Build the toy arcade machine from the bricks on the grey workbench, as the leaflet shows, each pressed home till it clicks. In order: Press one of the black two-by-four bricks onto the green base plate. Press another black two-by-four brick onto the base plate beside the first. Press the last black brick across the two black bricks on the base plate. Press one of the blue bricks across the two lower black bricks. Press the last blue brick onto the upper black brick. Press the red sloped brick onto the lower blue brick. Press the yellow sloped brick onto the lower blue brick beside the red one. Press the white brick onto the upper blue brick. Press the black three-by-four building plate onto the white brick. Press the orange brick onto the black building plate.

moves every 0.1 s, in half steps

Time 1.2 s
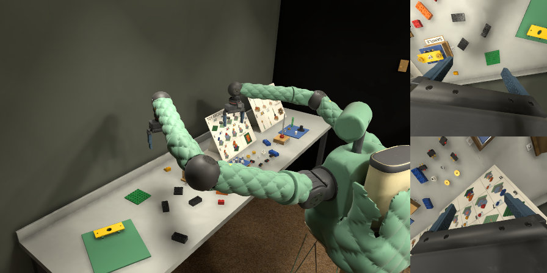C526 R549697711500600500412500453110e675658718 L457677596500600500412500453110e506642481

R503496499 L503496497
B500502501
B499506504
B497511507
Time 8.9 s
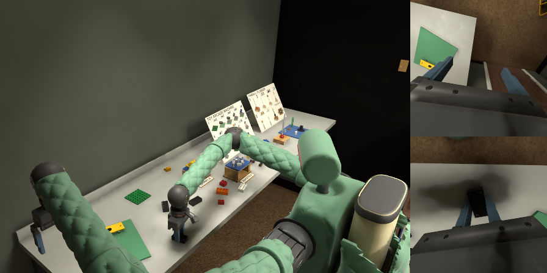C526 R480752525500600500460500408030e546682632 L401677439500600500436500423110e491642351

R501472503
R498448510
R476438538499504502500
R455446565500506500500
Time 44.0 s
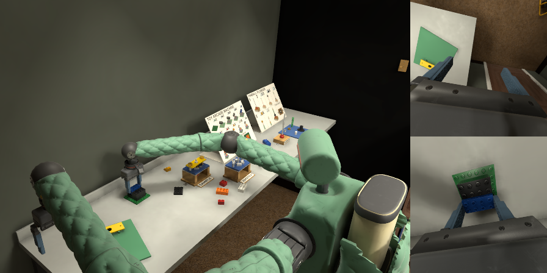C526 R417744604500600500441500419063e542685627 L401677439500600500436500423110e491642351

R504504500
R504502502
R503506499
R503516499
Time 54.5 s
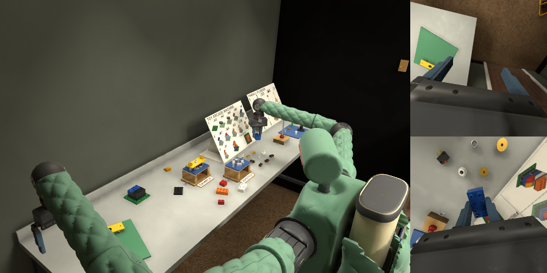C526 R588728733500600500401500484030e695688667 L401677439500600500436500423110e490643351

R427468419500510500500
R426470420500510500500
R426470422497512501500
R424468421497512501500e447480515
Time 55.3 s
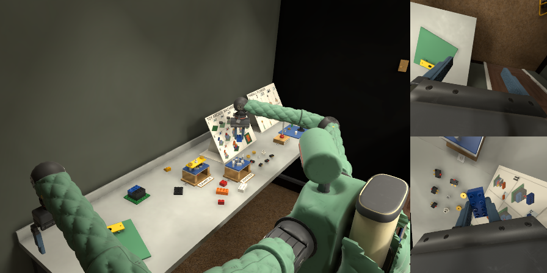C526 R556716700501600500400501501030e677681672 L401677439500600500436500423110e490643351

R422480425499510502500e429480512
R422488425500510500500
R418494423500512500500
R419498426499512502500
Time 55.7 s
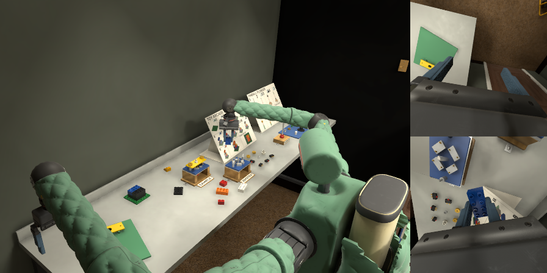C526 R538714684500600500400500509030e663677674 L401677439500600500436500423110e490643351

R421500427499512502500e414484505
R418498425500512500500e409482502
R417498427500512500500e403484500
R418500430499512502500e407490497
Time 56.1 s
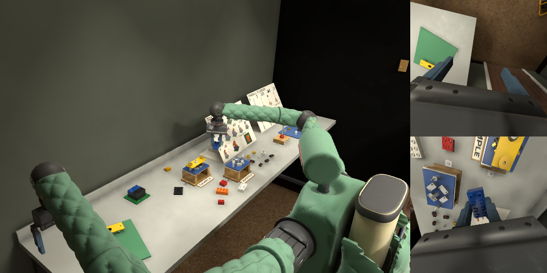C526 R522714670501600500401501517030e646674674 L401677439500600500436500423110e490643351

R416500429499512502500e404490494
R416498429499512502500e399490489
R418498430500512500500e397492486
R417500431500512500500e398492482
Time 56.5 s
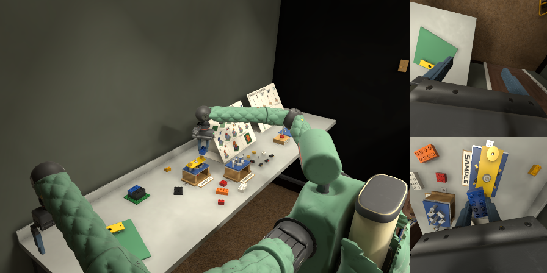C526 R502715653501600500404501527030e626671672 L401678439500600500436500423110e490643351

R414500432499512502500e394494478
R416500433499512502500e393494473
R414498432499512502500e393494469
R413498434502510501500e393498465
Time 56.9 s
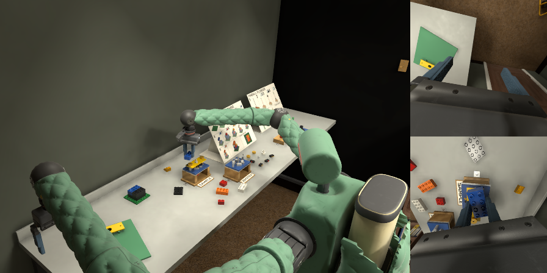C526 R485715641501600500406501535030e606669667 L401677439500600500436500423110e490643351

R412500433502510501500e391500459
R413506434499512502500e391502455
R416512438499512502500e403502453
R417522440499510502500
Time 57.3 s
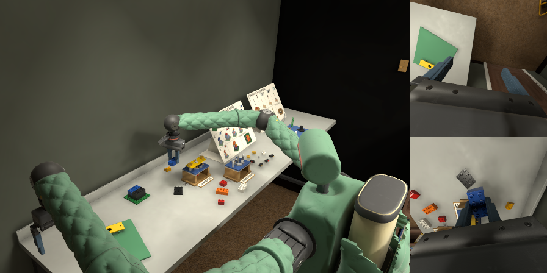C526 R464717625501600500410501543030e586668659 L401678439500600500436500423110e490643351

R415526440501510503500
R414530439502512501500
R415530440502512501500e402518436
R416532442499510502500e404520432
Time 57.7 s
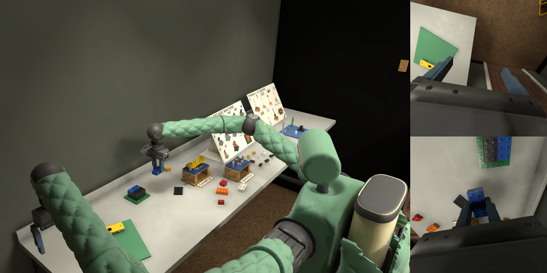C526 R445724612501600500414501551030e567670648 L401678439500600500436500423110e491643351

R416530442499510502500
R421530447499510502500
R431528453501508503500
R451526469501506503500
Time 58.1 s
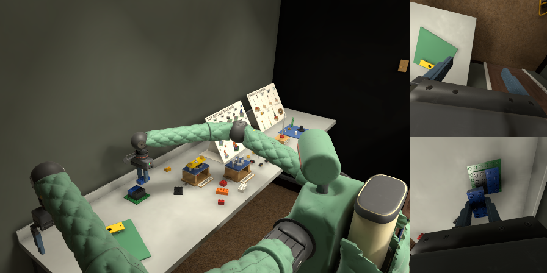C526 R428731601500600500417501556030e551675635 L401678439500600500436500423110e491643351

R471522482502504501500
R488516492
R496510494500502500500e479508477
Re485508484
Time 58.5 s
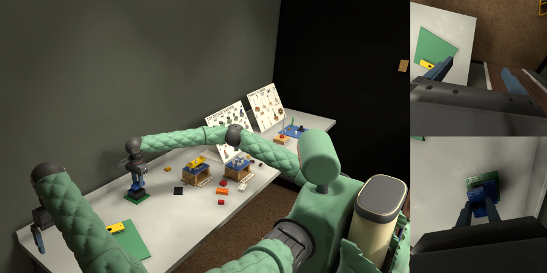C526 R423735598500600500419500558030e547677631 L401677439500600500436500423110e491643351

hold
hold
hold
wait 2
R504496502
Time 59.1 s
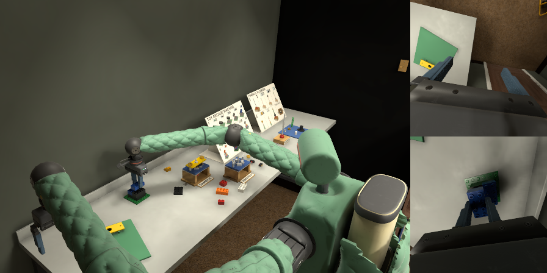C526 R423735598500600500419500558030e546677631 L401677439500600500436500423110e491642351

R505498502
R505498502
hold
hold
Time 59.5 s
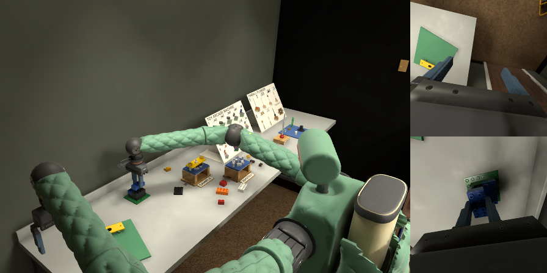C526 R423735599500600500419500558030e547677631 L401677439500600500436500423110e491642351

R504510500
R504522502
R503522503
R502514501
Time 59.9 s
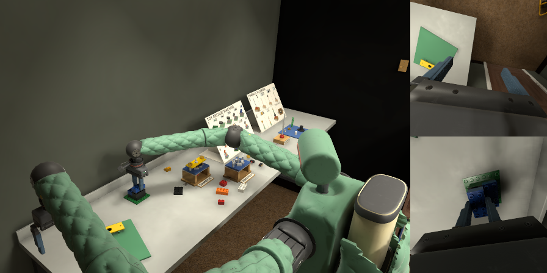C526 R423739599500600500419500558030e547679632 L401677439500600500436500423110e491642351

R503506499
R503502497
R505498498
R506500501
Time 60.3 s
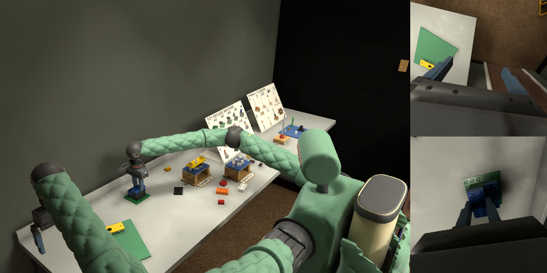C526 R424740599500600500419500558030e547680632 L401677439500600500436500423110e491642351

R504500502
R502506501
R502518501
R502530501e486520487
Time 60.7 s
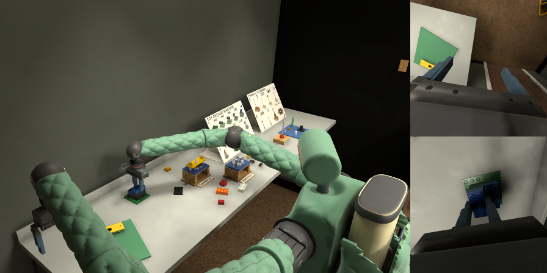C526 R424741599500600500419500558030e547681632 L401677438500600500436500423110e491642351

R502532501
hold
hold
R502512501
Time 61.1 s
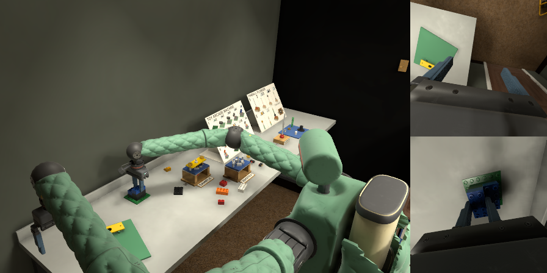C526 R424741599500600500419500558031e546680631 L401677439500600500436500423110e490642351

R502500501
R502498501
R503496499500500500510
hold
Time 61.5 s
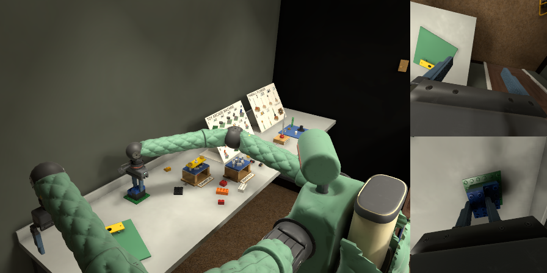C526 R423741599500600500419500558031e546680632 L401678439500600500436500423110e491643351

hold
hold
hold
hold
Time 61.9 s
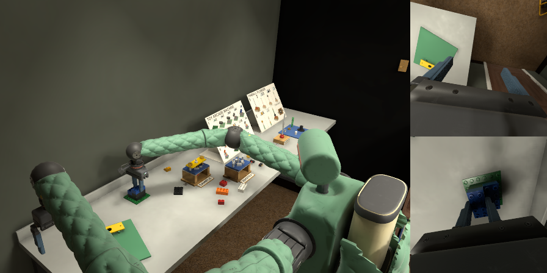C526 R423741599500600500419500558034e547680632 L401677439500600500436500423110e491643351

hold
hold
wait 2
R504472500
R513446500500498500507
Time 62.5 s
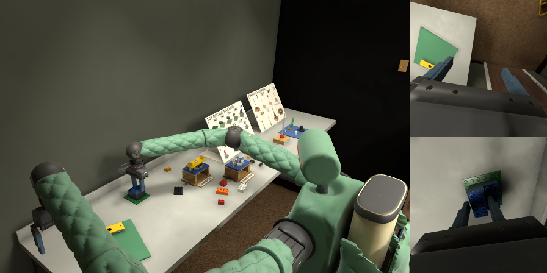C526 R423740599500600500419500558041e547679632 L401677439500600500436500423110e491643351

R545438498500492500500e519474515
R579448496500488500500e544474540
R603464496500484500500e561482554
R613480494500482500500e567492557
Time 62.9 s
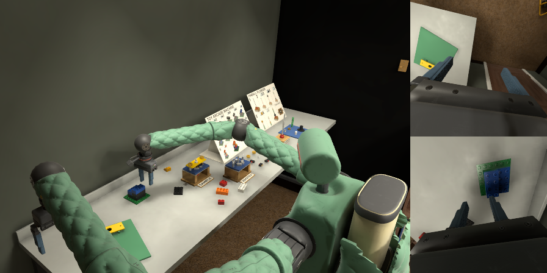C526 R437729598500600501414500552048e557673641 L401677439500600500436500423110e491642350

R613490492498482499500e569500556
R614494490498484499500e567500550
R616498491498482499500e572504550
R618500492498482499500e570504545
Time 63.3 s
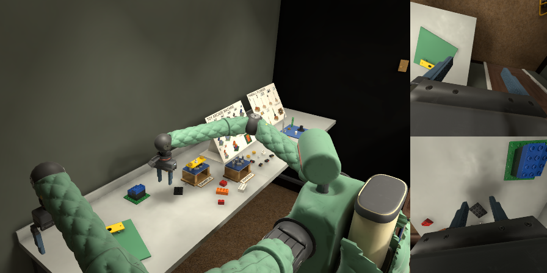C526 R460728596499600500409499540048e574671653 L401678439500600500436500423110e491643351

R618504492499482497500
R618508492501482498500
R613512492500482500500
R613516492498482499500e570514534
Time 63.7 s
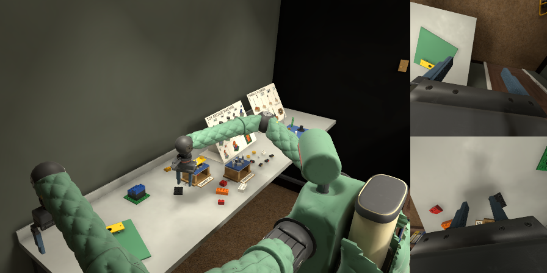C526 R484730594499600501404499528048e592672662 L401677439500600500436500423110e491643351

R613520492499482497500e569514531
R613522494499482497500e570518530
R615526493498482499500e573520527
R612528491500484500500
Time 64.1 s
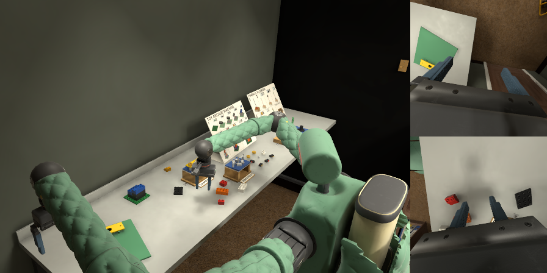C526 R508735593500600500401500515048e609674669 L401677439500600500436500423110e490643351

R600528493500484500500
R584528494499486497500
R561530497499492497500
R540528499501494498500
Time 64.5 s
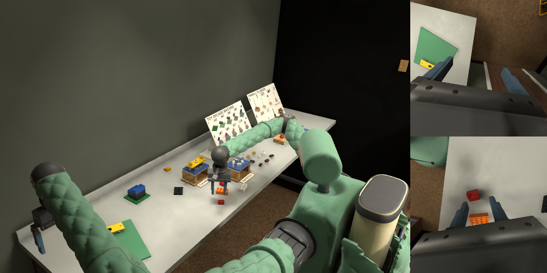C526 R525741591500600500400500506048e621678673 L401677439500600500436500423110e490643351

R521518498
R509508500
R504502500
R504500500
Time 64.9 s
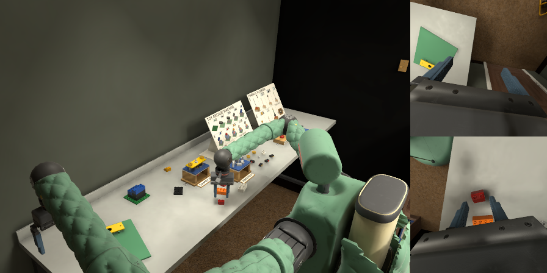C526 R527744591500600501400500505048e623680673 L401677439500600500436500423110e490643351

hold
hold
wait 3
R500498500
hold
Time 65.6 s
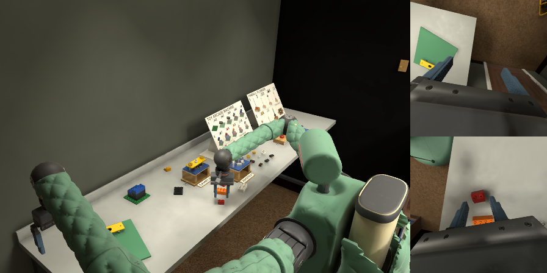C526 R528745591500600501400500505048e623680673 L401677439500600500436500423110e490643351

hold
hold
R504512502
R504528502
R504532502
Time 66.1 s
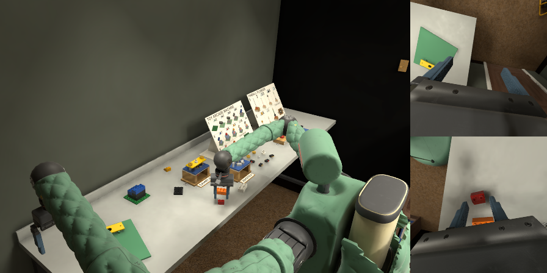C526 R527747591500600500400500505048e622682673 L401677439500600500436500423110e490643351

R504528500e493514501
R503516499e495506502
R503508499499500502470e496508500
R502502501e493506497
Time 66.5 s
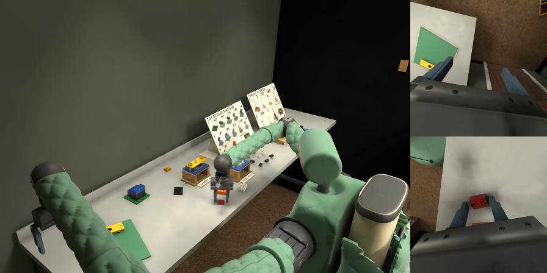C526 R528752591500600500400500505048e622684674 L401677439500600500436500423110e490643351

R502502501
hold
hold
hold
hold
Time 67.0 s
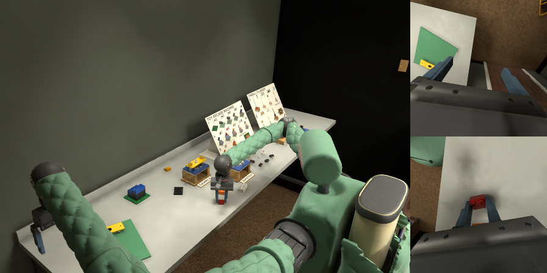C526 R528752591500600500400500505030e622684674 L401677439500600500436500423110e490643351

hold
R500472500500498500500
R490446502500496500500
R460434506500488500500
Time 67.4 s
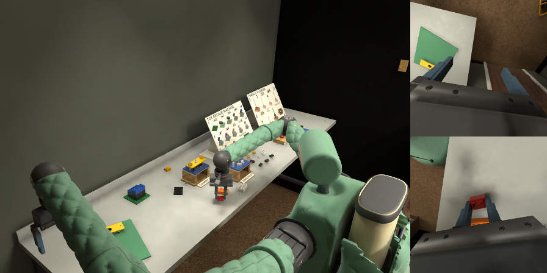C526 R526747592500600500400500503030e622681673 L401677439500600500436500423110e490643351

R427442511500480500500
R401448514500474500500e423478480
R394460516500472500500e417480475
R392466515499472502500
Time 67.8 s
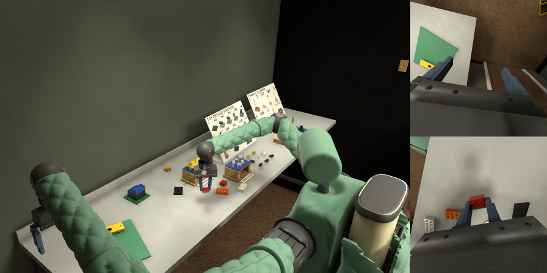C526 R504736595501600500401501483030e609676669 L401678439500600500436500423110e490643351

R392470515501472503500
R392470515501470503500
R390474516502470501500e411500464
R389480518500470500500e411498459
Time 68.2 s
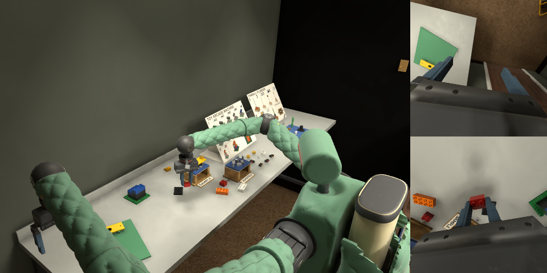C526 R484731598501600500406501465030e592675663 L401677439500600500436500423110e490643351

R387482517499470502500e409498454
R390486516501470503500
R388488515501470503500
R387492517501468503500
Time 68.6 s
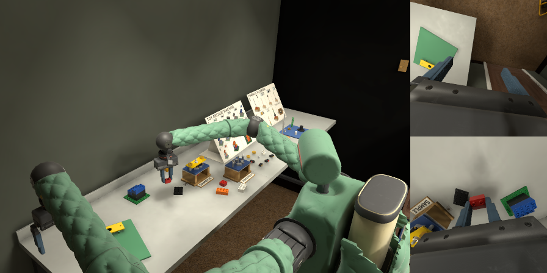C526 R456728601501600499418500443030e574675654 L401677439500600500436500423110e491643351

R389496518501470503500
R389500518501470503500e406514431
R391504517501470503500e405512424
R401506514501474503500
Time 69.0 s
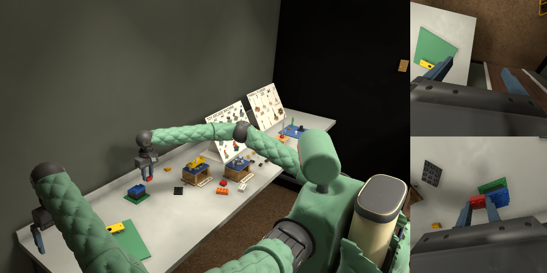C526 R432729605501600499433500426030e557677641 L401678439500600500436500423110e491643351

R415510512502478501500
R438514511502482501500
R459518508501488503500
R482516505501494503500
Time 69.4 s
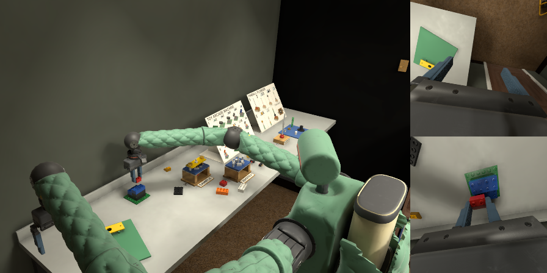C526 R420732606500600499441500419030e546680631 L401678439500600500436500423110e491643351

R495510502
hold
R502498501
hold
